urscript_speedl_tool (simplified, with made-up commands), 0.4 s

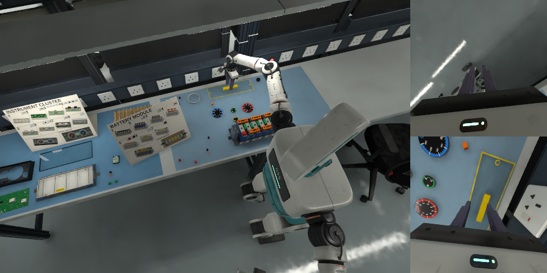R 139 1186 1073, -1 100 1, -37 -1 93, 48. L 135 941 -80, 0 100 0, -94 0 33, 22. Base. Camera 2004, -3 87 48, 100 3 0

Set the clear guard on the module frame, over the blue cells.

right: speedl(in_tool([0.001, 0.000, -0.001, 0.00, 0.00, 0.00]), a=5)
right: rq_move(158)
left: speedl(in_tool([0.000, 0.000, 0.000, 0.00, 0.00, 0.00]), a=5)
left: rq_move(210)
set_base([0.200, -0.013, -0.303])
